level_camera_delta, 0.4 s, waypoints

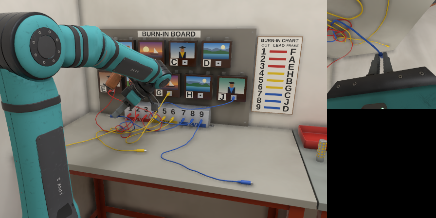R -187 341 1014, -73 68 3, -5 -1 -100, 10. Camera 1277, 0 30 95, 100 1 0

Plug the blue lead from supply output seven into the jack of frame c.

R560402538501564500490
